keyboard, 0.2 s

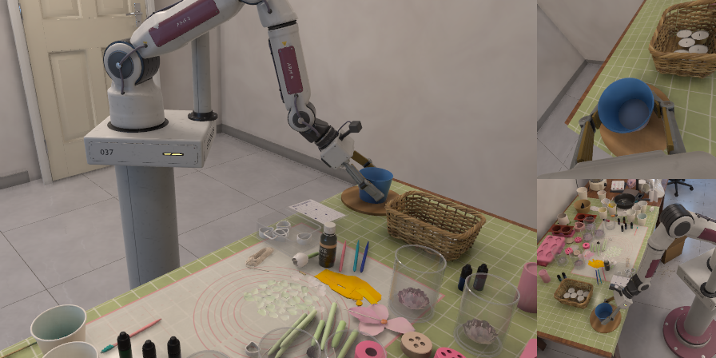R 306 508 1101, 76 64 -11, -25 13 -96, 86. Camera 557, 1 41 91, 100 -3 0

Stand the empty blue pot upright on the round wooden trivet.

> x6
